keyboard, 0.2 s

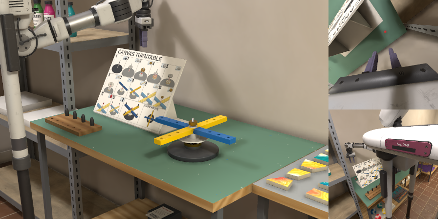R -98 328 2106, -1 100 0, -30 0 95, 31. Base. Camera 603, 0 29 96, 100 2 0

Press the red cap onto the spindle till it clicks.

> a3 f49 w9 j1
